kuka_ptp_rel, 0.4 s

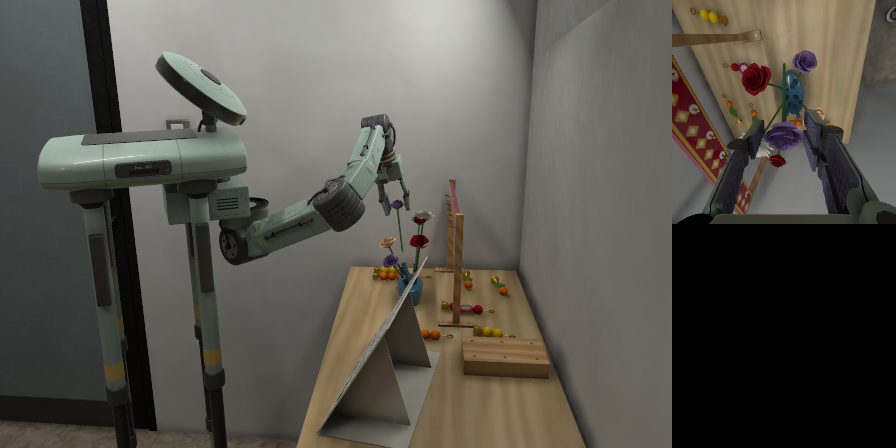R joints 63 112 -59 110 111 -94 -1, 674 20 323, 30 10 -95, -81 54 -20, 47. Torso joints 615. Base. Camera -28 -1615 802, 29 91 -29, 95 -31 -2

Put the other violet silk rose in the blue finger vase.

PTP_REL {A1 -17.61, A2 1.20, A3 -8.04, A4 -8.09, A5 -3.43, A6 -2.03, A7 -7.32}
GRIP(36.9)
SET_torso({t1 -1.1})
